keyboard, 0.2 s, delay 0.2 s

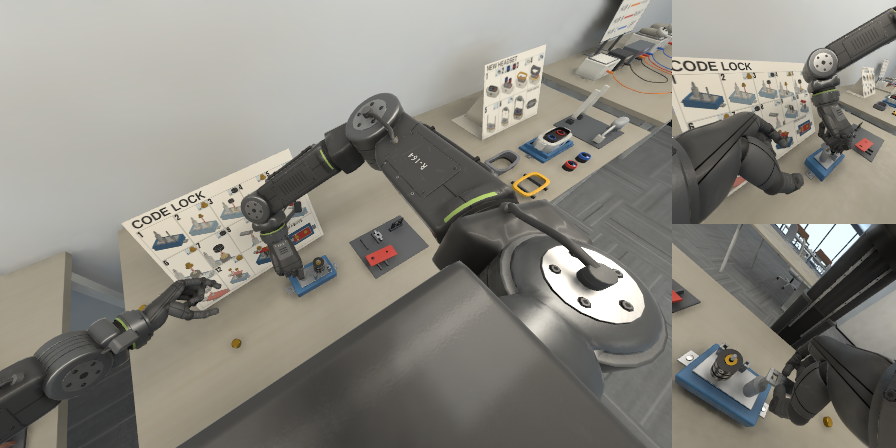R -104 581 251, 1 100 0, 49 -1 -87, 7, tips 14 25 91, 15 51 92, 6 38 53, -9 36 47, -18 35 43. L -253 494 149, 75 64 15, 19 0 -98, 25, tips 13 -14 104, 13 -66 106, 5 -36 62, -9 -34 56, -18 -33 50. Base. Camera 687, 0 83 57, 100 0 0

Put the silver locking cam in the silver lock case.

R> d1 f1 i3 l2 x7
